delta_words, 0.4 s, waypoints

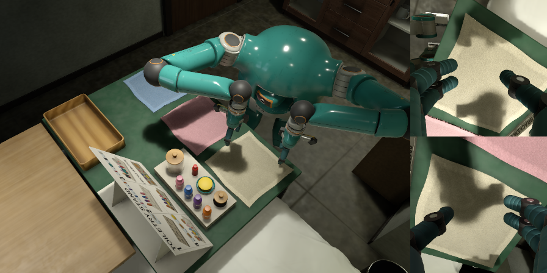R 146 935 681, 0 100 0, 39 0 92, 59, tips 0 -38 146, 12 37 147, -12 38 147. L 331 936 605, 0 100 0, -37 0 -93, 49, tips 0 34 146, 12 -32 147, -12 -32 147. Base. Camera 1057, 4 81 58, 100 -5 0

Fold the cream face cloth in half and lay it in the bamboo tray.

R near 1 cw 1 open 1t500501500i500500500m500500500 L near 1 tipaway 0 close 1t500500500i500500500m500500500 B508533449
